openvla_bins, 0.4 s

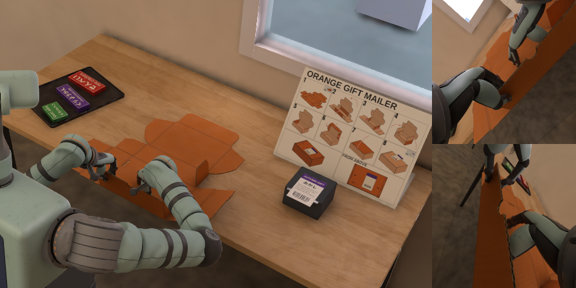R -210 144 1826, -7 73 68, -38 -65 66, 81, tips 13 -10 102, 18 88 105, 3 89 105. L -319 100 1809, -3 73 69, -61 53 -59, 2, tips 11 -33 102, 17 -48 104, 4 -47 102. Base. Camera 1323, 6 -76 -65

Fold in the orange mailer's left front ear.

129 128 128 128 128 128 222 128 128 128 128 128 128 128 128 128 130 124 127 128 128 128 20 124 146 136 128 113 134 128 123 129 128 128 128
